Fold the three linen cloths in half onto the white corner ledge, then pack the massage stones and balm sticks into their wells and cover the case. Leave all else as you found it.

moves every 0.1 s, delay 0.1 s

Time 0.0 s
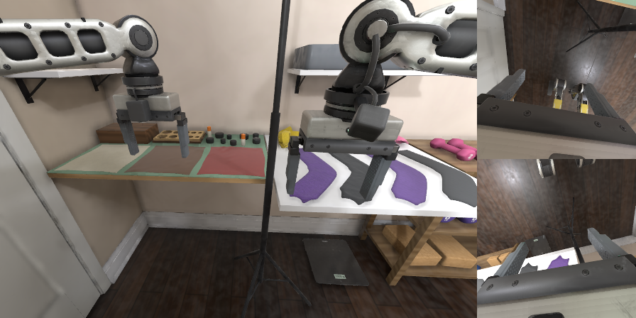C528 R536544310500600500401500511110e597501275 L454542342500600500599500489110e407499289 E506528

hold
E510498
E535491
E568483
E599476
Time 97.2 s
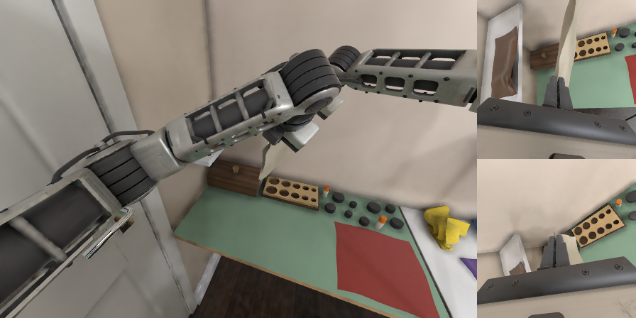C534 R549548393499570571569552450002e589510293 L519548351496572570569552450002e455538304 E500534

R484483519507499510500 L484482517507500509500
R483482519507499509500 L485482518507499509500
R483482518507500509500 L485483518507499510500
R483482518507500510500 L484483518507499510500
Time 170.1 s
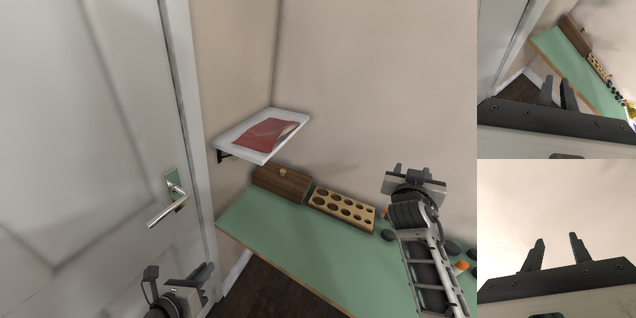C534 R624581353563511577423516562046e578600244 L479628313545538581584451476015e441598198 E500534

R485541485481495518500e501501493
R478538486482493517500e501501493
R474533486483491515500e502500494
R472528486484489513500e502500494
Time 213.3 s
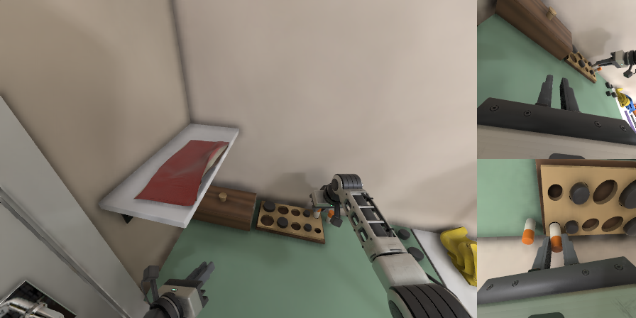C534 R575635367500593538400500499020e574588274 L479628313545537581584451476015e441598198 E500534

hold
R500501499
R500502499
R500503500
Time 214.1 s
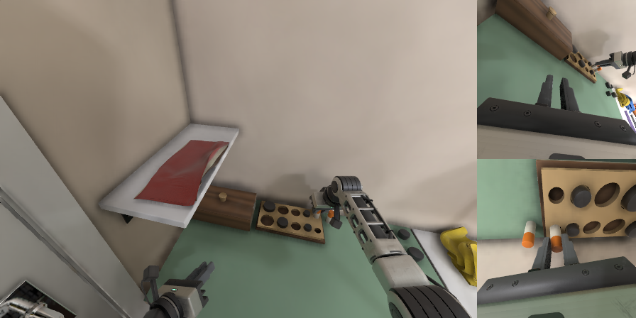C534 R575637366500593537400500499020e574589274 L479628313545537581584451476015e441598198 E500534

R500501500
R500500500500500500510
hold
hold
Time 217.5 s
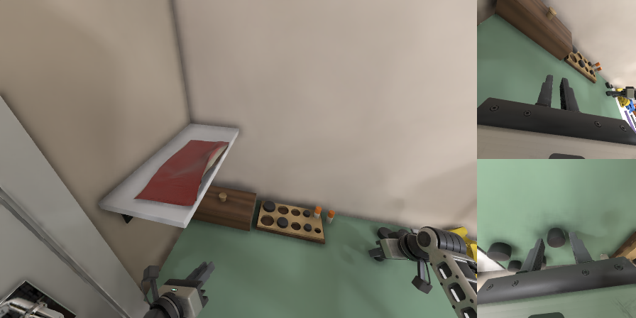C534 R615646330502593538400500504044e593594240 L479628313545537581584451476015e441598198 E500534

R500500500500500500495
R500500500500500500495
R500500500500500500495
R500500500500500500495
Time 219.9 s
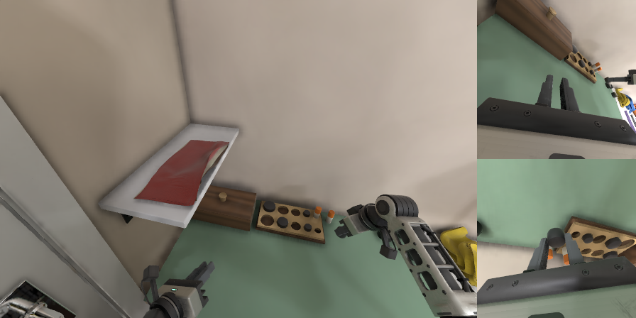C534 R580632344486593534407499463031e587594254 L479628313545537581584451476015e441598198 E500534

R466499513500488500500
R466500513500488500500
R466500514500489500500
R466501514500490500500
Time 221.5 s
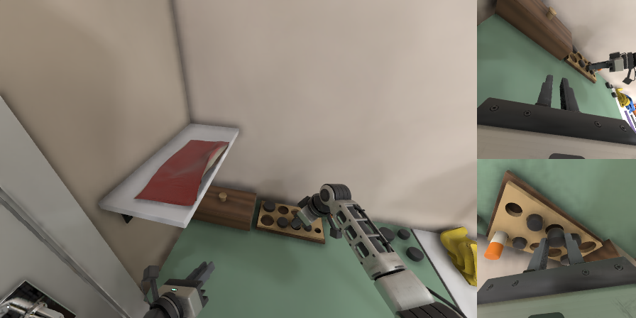C534 R552639355477593529421499439031e575592268 L479628313545537581584451476015e441598198 E500534

R500505500
R500505500
R500505500
R500504500
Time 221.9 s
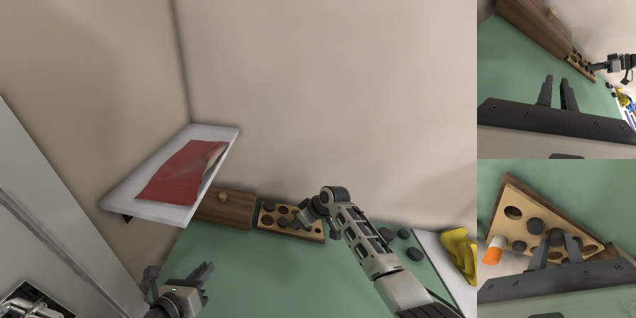C534 R552641355477593529421499439031e575592268 L479628313545537581584451476015e441598198 E500534

R500503500
hold
R500501500500500500510
R500500500500500500508
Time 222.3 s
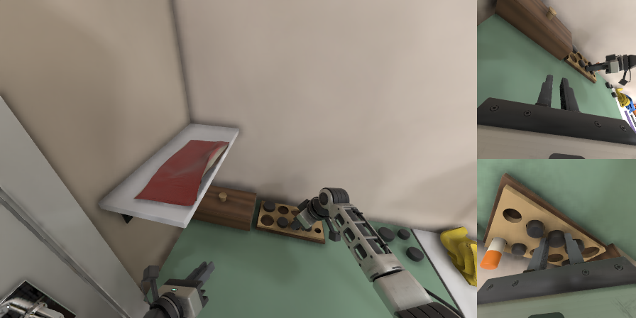C534 R552642355477593529421499439036e574592268 L479628313545537581584451476015e441598198 E500534

hold
hold
hold
hold
R500492500
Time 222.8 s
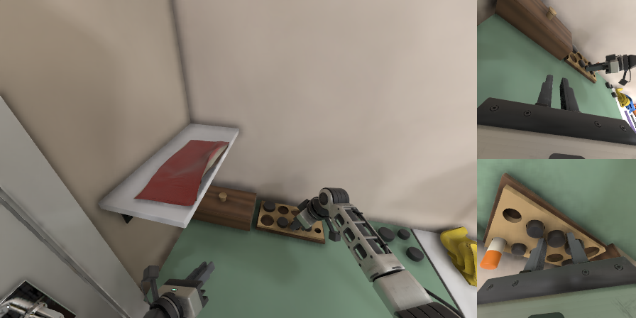C534 R552642355477593529421499439039e574592268 L479628313545537581584451476015e441598198 E500534

R501482500500501500503
R508475499500504500500
R516474499500508500506
R528479498500511500500
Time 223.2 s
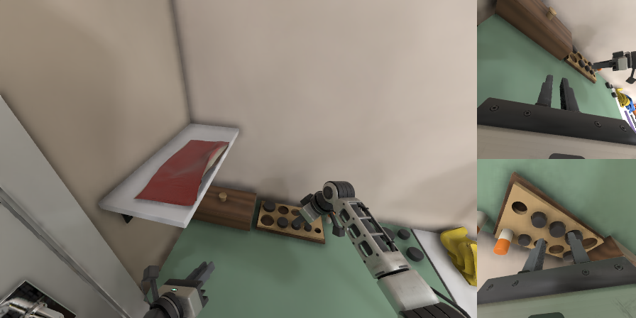C534 R556632355479593531417499444046e577592267 L479628313545537581584451476015e441598198 E500534

R537485497500513500500
R540492497500515500500
R539497497500516499505
R539500497500517499500e506501492
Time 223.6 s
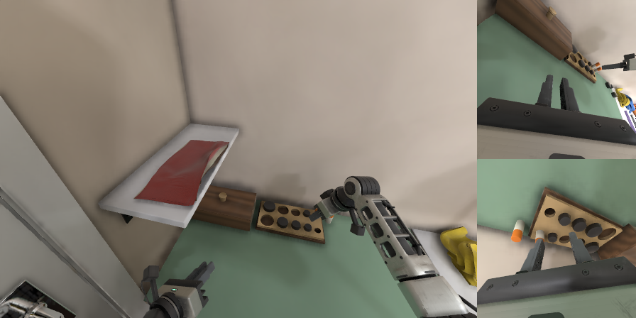C534 R572628354486593535407500463051e583591264 L479628313545537581584451476015e441598198 E500534

R540500497500517500503
R540500497500517500500
R542501497500517500500
R542500496500517500500
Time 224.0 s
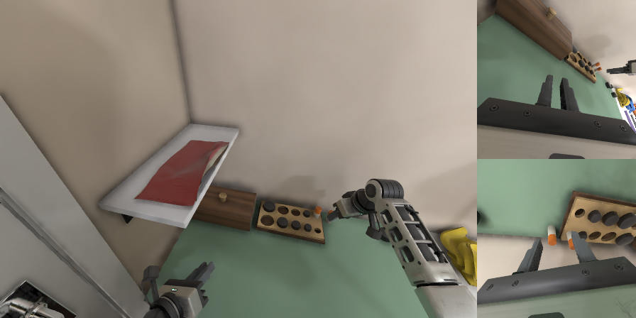C534 R590628353495593537401500489054e586591261 L479628313545537581584451476015e441598198 E500534

R541500496500517499505
R541500496500517499500
R540499497500517500500
R539499497500516500500
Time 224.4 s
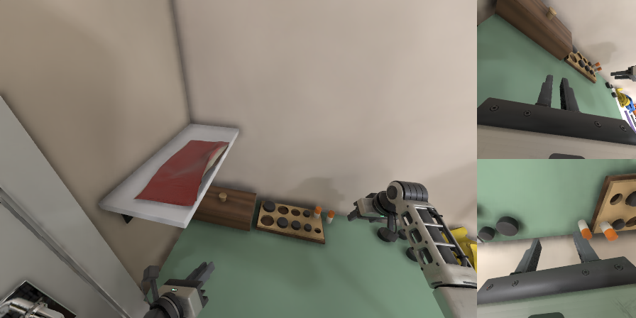C534 R608628351505593537401500515059e590589261 L479628313545537581584451476015e441598198 E500534

R537500496500516499503
R536504496500514499500
R535509497500512500500
R532518497500510500500
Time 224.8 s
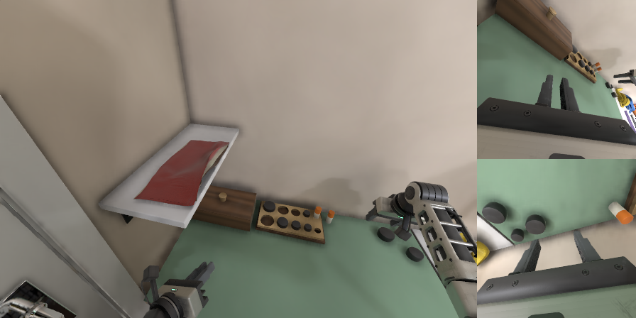C534 R624630349513593535406500535062e593586263 L479628313545537581584451476015e441598198 E500534

R527526497501508500500
R517526498501505499500
R508521499500502499500
R502516500
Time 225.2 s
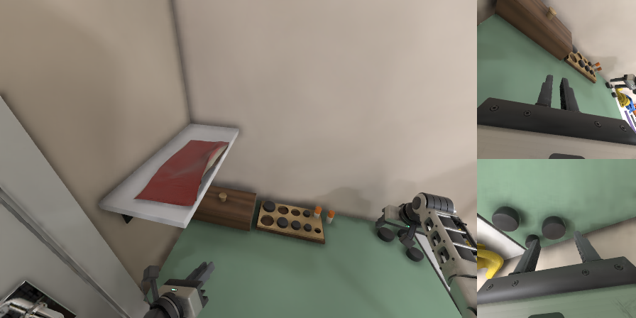C534 R633641348516593534410500543062e593585264 L479628313545537581584451476015e441598198 E500534

R501513500
R501510500
R501507500
hold
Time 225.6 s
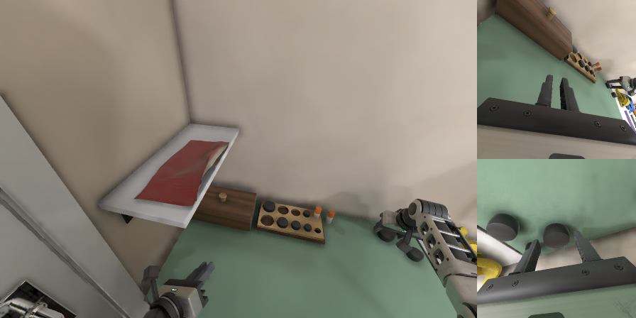C534 R633645348517593534410500543062e592585265 L479628313545537581584451476015e441598198 E500534

hold
R500500500500500500495
hold
R500500500500500500495
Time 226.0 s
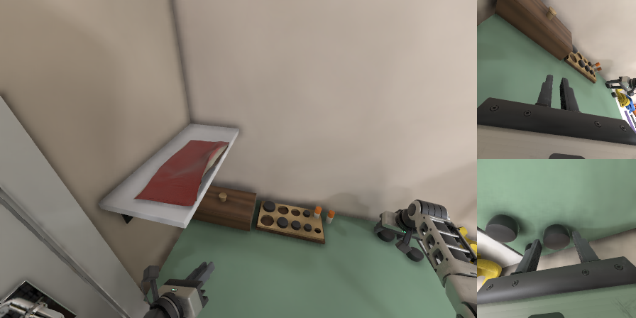C534 R633645348517593534410500543053e592585266 L479628313545537581584451476015e441598198 E500534

hold
R500500500500500500495
hold
R500500500500500500495
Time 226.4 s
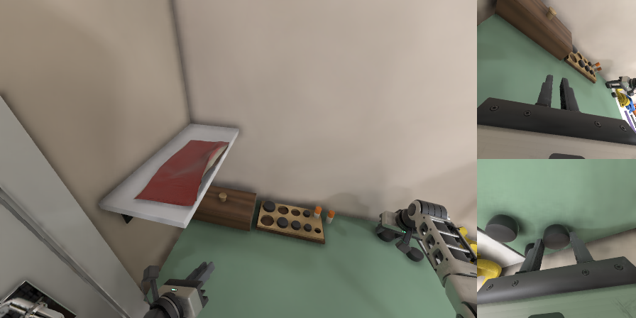C534 R633645348516593534410500543047e592585266 L479628313545537581584451476015e441598198 E500534

hold
R500500500500500500495
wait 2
R500492500
R499483499
R495476498500498500500
R487474496500495500500
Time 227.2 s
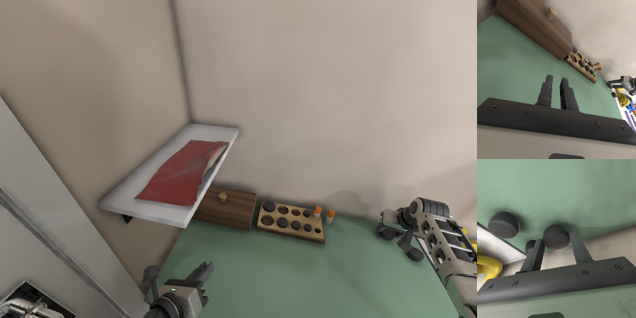C534 R632641348516593534409500543047e593585263 L479628313545537581584451476015e441598198 E500534

R476476494500494500500
R467481492500494500500
R464489495500493501500
R466496499500491501500
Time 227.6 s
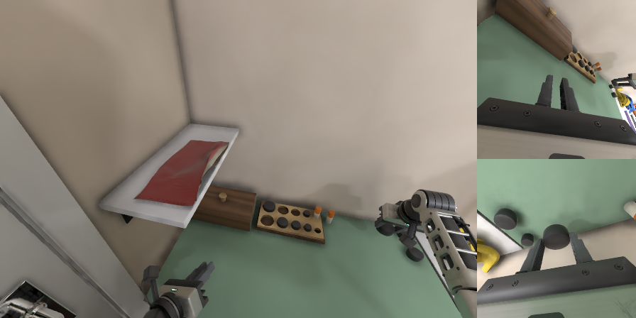C534 R619631345513593536406500533047e592590257 L479628313545537581584451476015e441598198 E500534

R467499501500491500500
R466500502500491500500
R466500503500491500500
R466500504500490500500
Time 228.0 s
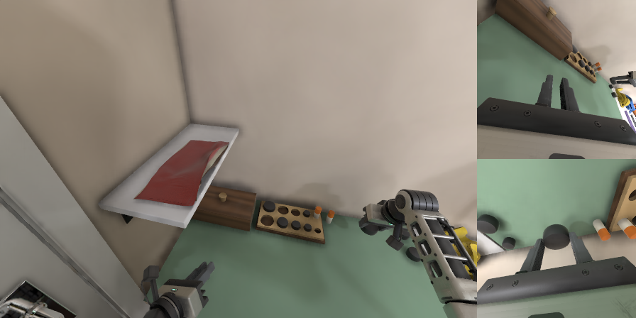C534 R606631346508593537402500521047e588592256 L479628313545537581584451476015e441598198 E500534

R464500505500490500500
R464500505500491501500
R463499505500491501500
R463499506500490500500
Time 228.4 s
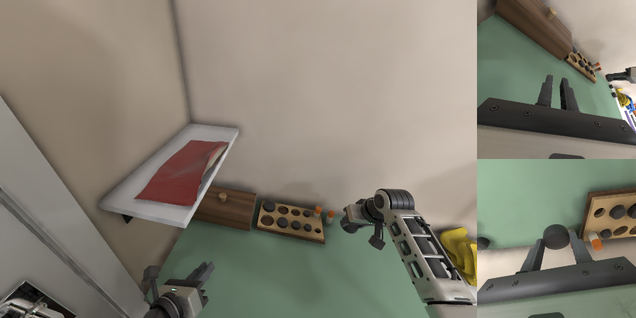C534 R591631348503593538400500507047e584594257 L479628313545537581584451476015e441598198 E500534

R463500507500490500500
R462500507500491500500
R462499507500491500500
R462499507500491500500
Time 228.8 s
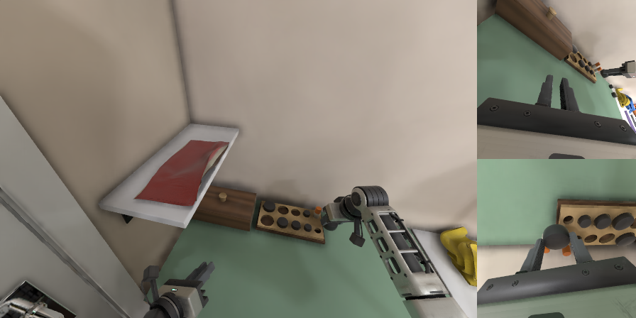C534 R574631351498593537400500492047e579595260 L479628313545537581584451476015e441598198 E500534

R463500507500490501500
R463500507500490501500
R463499508500491500500
R463499508500491500500
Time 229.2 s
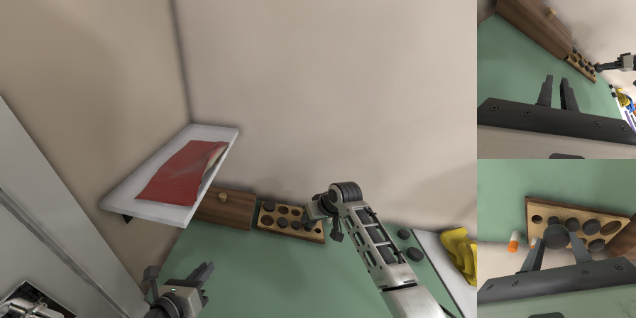C534 R558631354492593536402500478047e573594265 L479628313545537581584451476015e441598198 E500534

R464499508500491500500
R464500508500491500500
R464500509501491500500
R464502508501492501500
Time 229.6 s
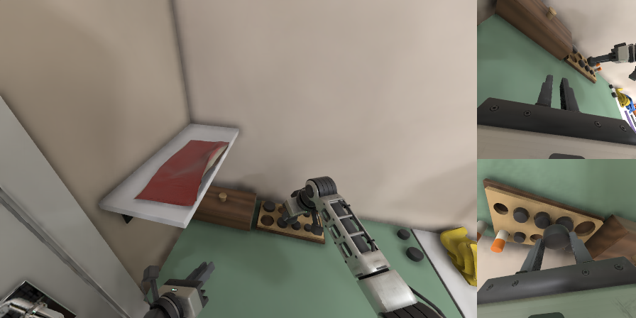C534 R542631358487593535406500465047e566593270 L479628313545537581584451476015e441598198 E500534

R466506508500493501500
R470510508500495500500
R480514504500497500500
R490514501
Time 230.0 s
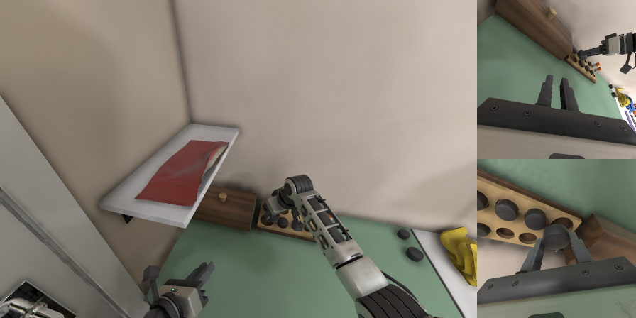C534 R528635361483593534410500456047e559591274 L479628313545537581584451476015e441598198 E500534

R497509500
hold
R500500500
hold
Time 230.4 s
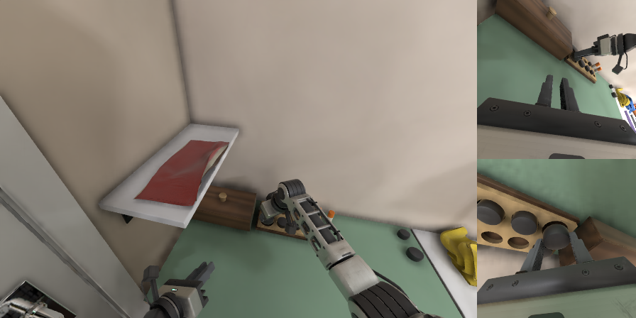C534 R526638361483593534410500456047e558591274 L479628313545537581584451476015e441598198 E500534

hold
R500501500
R501503501
R501505501
R500505500
